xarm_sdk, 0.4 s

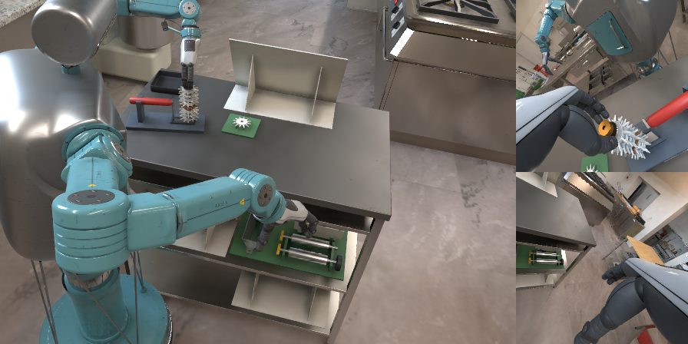R 386 -442 197, 0 0 -100, 100 0 0, 96, tips 15 -12 123, 21 106 124, 4 106 125. L 443 282 179, 1 0 -100, 34 94 0, 34, tips 15 -23 124, 24 -71 126, 6 -71 125. Base. Camera 2 -919 904, 40 64 -66, 88 -46 9
right.set_servo_cartesian([386.0, -442.1, 197.1, 180.0, 0.1, 90.0])
right.set_gripper_position(850)
right.move_thumb(15.0, -12.0, 123.1)
right.move_index(21.2, 105.6, 124.3)
right.move_middle(4.0, 106.3, 125.3)
left.set_servo_cartesian([442.7, 282.4, 178.6, 180.0, 0.4, 160.3])
left.set_gripper_position(298)
left.move_thumb(15.3, -22.7, 124.5)
left.move_index(24.1, -71.3, 125.7)
left.move_middle(6.5, -71.4, 125.2)
base.move(0.0, 0.0, 0.0)

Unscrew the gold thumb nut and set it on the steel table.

right.set_servo_cartesian([386.0, -442.0, 196.9, 180.0, 0.0, 90.0])
left.set_servo_cartesian([442.7, 281.2, 178.7, 179.8, 0.3, 104.3])
left.set_gripper_position(299)
left.move_thumb(15.5, -22.3, 124.1)
left.move_index(24.1, -71.5, 125.2)
left.move_middle(6.5, -71.3, 125.2)
base.move(-0.2, 0.1, 0.0)
